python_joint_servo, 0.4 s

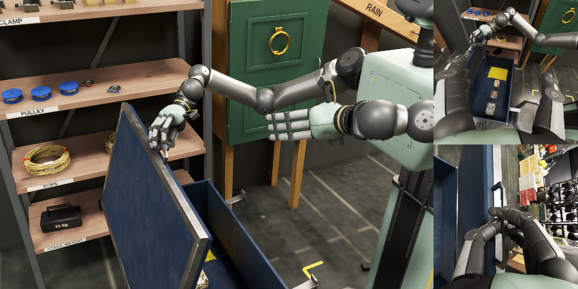R joints 44 39 -9 82 -69 -9 68, 731 -256 1146, 66 63 -42, 50 5 86, 0, tips 0 -7 144, 23 -17 134, 0 6 145, -23 -7 141. L joints 148 63 -134 126 -8 31 -164, 459 61 1333, 16 -91 -40, -98 -17 0, 126, tips 0 76 145, 23 -74 147, 0 -74 147, -23 -74 147. Torso joints 797. Camera 935 798 1761, -30 -81 -50, -94 35 0
right.servo_j([0.775, 0.677, -0.158, 1.431, -1.211, -0.153, 1.191])
right.gripper.move(0.000)
right.move_thumb(0.000, -0.007, 0.144)
right.move_index(0.023, -0.017, 0.134)
right.move_middle(0.000, 0.006, 0.145)
right.move_ring(-0.023, -0.007, 0.141)
left.servo_j([2.581, 1.101, -2.332, 2.206, -0.142, 0.549, -2.865])
left.gripper.move(0.126)
left.move_thumb(0.000, 0.076, 0.145)
left.move_index(0.023, -0.074, 0.147)
left.move_middle(0.000, -0.074, 0.147)
left.move_ring(-0.023, -0.074, 0.147)
torso.move(0.797)

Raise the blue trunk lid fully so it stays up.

right.servo_j([1.059, 0.541, -0.282, 0.977, -1.149, -0.190, 0.963])
right.move_thumb(0.000, 0.017, 0.128)
right.move_index(0.023, -0.009, 0.141)
right.move_middle(0.000, -0.005, 0.140)
left.servo_j([2.576, 1.093, -2.331, 2.196, -0.137, 0.554, -2.863])
torso.move(0.795)
